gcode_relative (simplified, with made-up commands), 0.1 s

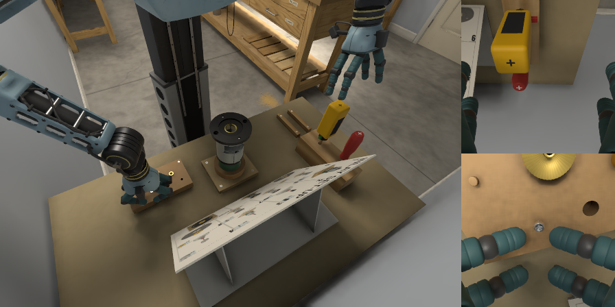R 278 -370 851, 0 0 -100, 50 87 0, 16, tips 19 -16 109, 19 16 109, -19 16 109, -19 -16 109. L 486 150 1095, 31 -6 -95, 19 98 0, 112, tips 19 66 131, 19 -66 131, -19 -66 131, -19 66 131. Base. Camera 631 -408 1442, -43 42 -80, 67 74 2

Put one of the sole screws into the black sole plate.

T1 G91 G1 X0.3 Y-0.2 Z-2.4 A0.0 B0.0 C0.0 S16.0
